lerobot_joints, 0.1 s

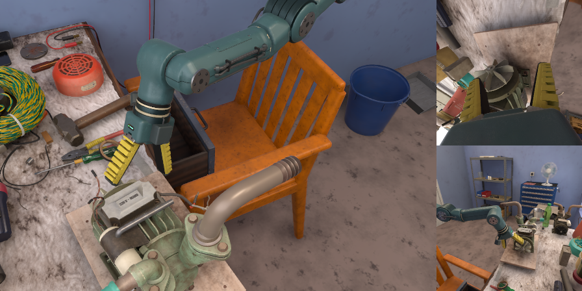R joints -21 45 21 33 7 -73 -84, 637 206 131, 39 27 -88, -88 -18 -44, 92. Torso joints 590. Camera 740 720 801, -31 -58 -75, -89 45 3
{"j1.pos": -20.7, "j2.pos": 45.1, "j3.pos": 21.5, "j4.pos": 33.4, "j5.pos": 7.1, "j6.pos": -72.7, "j7.pos": -83.9, "grip.pos": 100, "t1.pos": 589.6}

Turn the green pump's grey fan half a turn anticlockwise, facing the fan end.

{"j1.pos": -20.9, "j2.pos": 38.6, "j3.pos": 25.1, "j4.pos": 37.6, "j5.pos": 7.1, "j6.pos": -74.6, "j7.pos": -83.6, "grip.pos": 100, "t1.pos": 589.5}
